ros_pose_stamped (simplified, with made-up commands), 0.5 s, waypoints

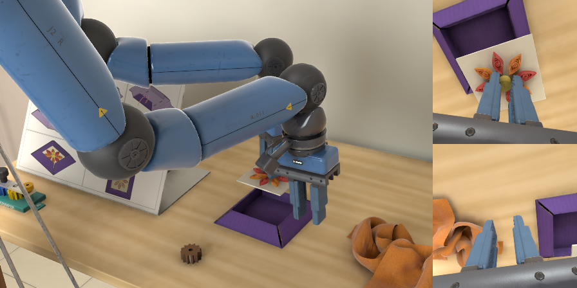R 526 -81 97, 4 -5 -100, -56 83 -6, 25. L 538 108 80, -3 1 -100, -10 100 1, 16. Base. Camera 131 -884 710, 25 84 -47, 94 -32 -7
right_pose: {position: {x: 0.5257, y: -0.0806, z: 0.0970}, orientation: {x: -0.294, y: 0.955, z: -0.028, w: 0.010}}
right_gripper: {position: 0.0254}
left_pose: {position: {x: 0.5378, y: 0.1077, z: 0.0797}, orientation: {x: 0.049, y: -0.999, z: -0.005, w: 0.015}}
left_gripper: {position: 0.0163}
base: {forward: 0.0000, left: 0.0000, turn_left: 0.000}

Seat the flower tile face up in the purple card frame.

right_pose: {position: {x: 0.5257, y: -0.0804, z: 0.0971}, orientation: {x: -0.294, y: 0.955, z: -0.028, w: 0.010}}
left_pose: {position: {x: 0.5114, y: 0.0688, z: 0.0540}, orientation: {x: 0.050, y: -0.999, z: -0.002, w: 0.001}}
left_gripper: {position: 0.0137}
base: {forward: 0.0000, left: -0.0001, turn_left: 0.000}
